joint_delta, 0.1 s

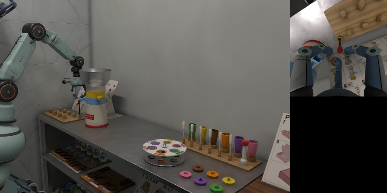R joints -6 16 103 -1 51 -29, 453 49 157, 0 0 -100, 82 58 0, 32, tips 0 -24 132, 21 12 133, -21 12 132. Torso joints 214. Base. Camera -527 -1627 567, 68 70 -20, 72 -69 1

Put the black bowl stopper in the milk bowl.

R501504499500498500499t500500500i500500500m500500500 B500500500
